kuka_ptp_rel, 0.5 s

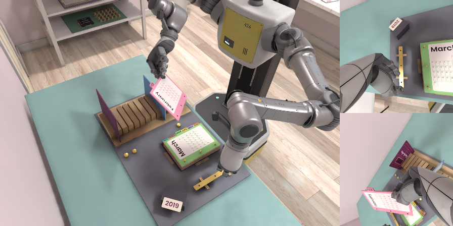R joints 113 48 -87 96 -101 50 -7, 668 87 270, 43 86 -28, 54 -49 -68, 0, tips 18 46 133, 18 57 135, 7 48 67, -11 47 60. L joints 65 69 -46 92 86 -103 61, 634 402 94, -51 -23 -83, -75 -36 56, 32, tips 15 -27 134, 25 -75 135, 7 -75 135, -11 -44 71. Torso joints 520. Base. Camera 1092 633 853, -43 -51 -75, -77 64 1

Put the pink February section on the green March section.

R: PTP_REL {A1 -2.25, A2 -12.92, A3 1.83, A4 2.43, A5 -9.72, A6 6.54, A7 42.91}
R: SET_thumb({thumb_x -1.0, thumb_y 0.0, thumb_z 0.0})
R: SET_index({index_x 0.5, index_y -0.7, index_z -1.0})
L: PTP_REL {A1 0.02, A2 -0.01, A3 -0.01, A4 0.04, A5 0.00, A6 -0.03, A7 0.05}
L: GRIP(32.4)
